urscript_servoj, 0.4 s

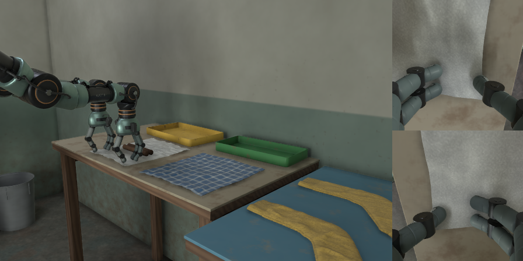R joints 47 -13 41 -9 -89 10, 630 -104 20, -1 0 -100, 100 0 -1, 26, tips 0 -21 144, 12 22 145, -12 22 145. L joints 46 -14 42 -10 -89 10, 628 99 20, 0 0 -100, -100 0 0, 34, tips 0 26 146, 12 -25 147, -12 -25 147. Torso joints 756. Base. Camera 4 -1134 382, 66 72 -22, 73 -68 0
servoj([0.8220, -0.2323, 0.7069, -0.1546, -1.5454, 0.1754]) # right
rq_move(203) # right
set_thumb([0.000, -0.021, 0.144]) # right
set_index([0.012, 0.022, 0.145]) # right
set_middle([-0.012, 0.022, 0.145]) # right
servoj([0.8079, -0.2431, 0.7294, -0.1666, -1.5522, 0.1785]) # left
rq_move(186) # left
set_thumb([0.000, 0.026, 0.146]) # left
set_index([0.012, -0.025, 0.147]) # left
set_middle([-0.012, -0.025, 0.147]) # left
set_torso([0.756])
set_base([0.000, 0.000, 0.0000])

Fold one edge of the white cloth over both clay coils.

servoj([0.8341, -0.2301, 0.6634, -0.1513, -1.5115, 0.1810]) # right
rq_move(183) # right
set_thumb([0.000, -0.027, 0.146]) # right
set_index([0.012, 0.026, 0.147]) # right
set_middle([-0.012, 0.026, 0.147]) # right
servoj([0.8216, -0.2402, 0.6833, -0.1622, -1.5192, 0.1851]) # left
rq_move(185) # left
set_middle([-0.012, -0.025, 0.146]) # left
set_base([0.000, 0.000, 0.0002])
